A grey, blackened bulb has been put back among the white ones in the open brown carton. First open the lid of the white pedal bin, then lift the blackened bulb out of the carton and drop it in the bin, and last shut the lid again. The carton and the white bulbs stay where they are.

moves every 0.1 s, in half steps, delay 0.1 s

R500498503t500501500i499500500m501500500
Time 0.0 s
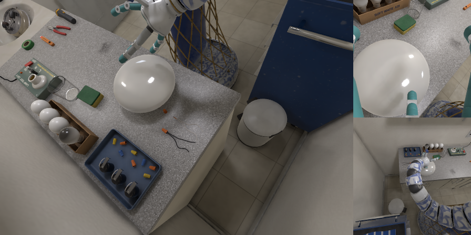C566 R450583348413548497509523597142t500418647i571541647m429541647e533572409

R510498498499496499500t500503501i496498502m504498502
R525500488499490496500t500501500i499500500m501500500
R548500477497480494500t500502501i497498501m503498501
R569502463497470492500t500509503i488493504m512493504
R587504456497464489500t500504501i496497501m504497501
R598508450496458487500t500513503i483490504m517490504e547474543
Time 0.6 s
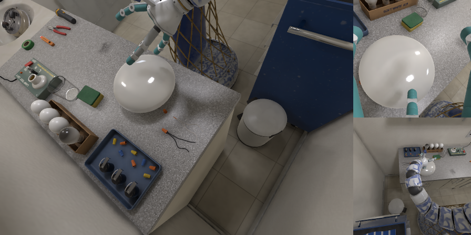C566 R458583344415551487499524597130t500425649i563536650m437536650e538569413

R607510447494456486500t500499498i504502497m496502497e545476549
R611516446493454487500i507504497m493504497
R615520447493452490500t500502499i498499499m502499499
R618524447493452493500t500502499i501501498m499501498
R618528450491452494500t500503499
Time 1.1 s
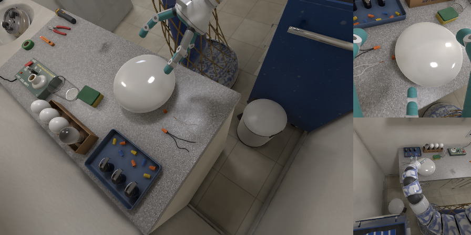C566 R479586333427557462474528592123t500429648i560535649m440535649e547565422

R619532451489452497500t500502499i501501498m499501498e517502558
R619536454487450502500t500503499i499499499m501499499
R621542458487450504500t500503499i497498499m503498499
R620546463486452506500t500503500i497498500m503498500
R617548468486452506500t500501500
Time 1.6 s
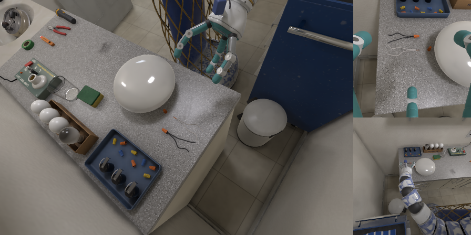C566 R502593323443553438446533578119t500434646i559534647m441534647e549567433

R611548471486454509500t500509501i487493501m513493501
R610550476483454512500t500502500i496498500m504498500e474550544
R604550478483454514500t500501499i497498499m503498499e467556540
R599550484483454514500t500500499i500500499m500500499e460558536
R593548487483454514500t500502500
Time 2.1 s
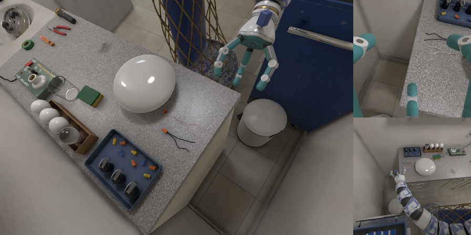C566 R524602316460543419424534555105t500438646i552530647m448530647e545576441

R586550491485454513500t500504500i498499500m502499500
R579548496483454514500i497498500m503498500
R574550502485454516500t500510500i487492500m513492500
R571550504486454517500t500504500i497498500m503498500
R564548509488454516500t500502500i499500500m501500500
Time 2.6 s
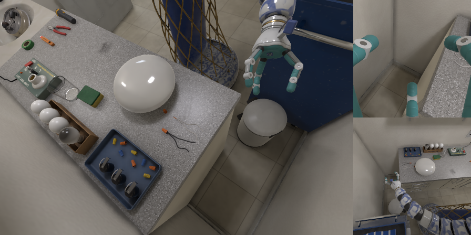C566 R541611314482530406409530527088t500446646i544525647m456525647e535586445

R558546509490454516500t500500501i502501500m498501500
R554546513490454516500t500498500i499499500m501499500
R548546516492452517500t500507500i488493499m512493499
R546546519490452519500t500504500i498499500m502499500
R540548522493454519500t500505500i500501500m500501500
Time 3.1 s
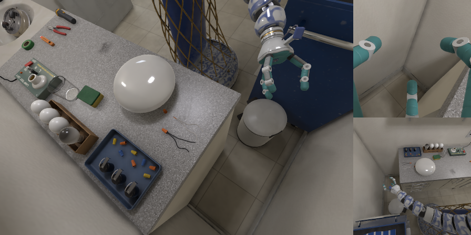C566 R553620316508523403402520497079t500449647i539523646m461523646e523594446

R540548525495454520500t500501500i502501500m498501500e419530489
R534550528496456521500t500502500i496498500m504498500e425524489
R533550529496454521500t500506499i489493498m511493498e426522484
R526554531498456523500t500505500i495497500m505497500e449516492
R522554532498456523500t500514498i486492497m514492497e463512495
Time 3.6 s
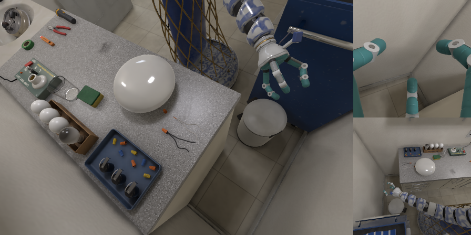C566 R561629321533522408406506468068t500455646i535520646m465520646e509599444

R516554535499458524500t500502500i503502501m497502501e470510496
R515552537499458524500e472508495
R511552538499458524500t500497501i506503502m494503502e463508489
R505552538500458525500e454508484
R501552540500456525500t500502500i496498500m504498500e444506477
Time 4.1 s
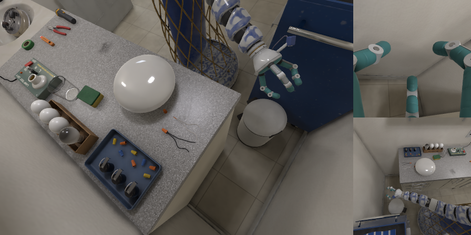C566 R565639328553528420418492443067t500458646i536520647m464520647e504600443

R496550538500456525500t500508498i489494497m511494497
R494548538499458527500t500503500i496498499m504498499
R494546541500458528500t500500501i502501501m498501501
R492538534500466525500m495503501
R495524526i503502501e454496475
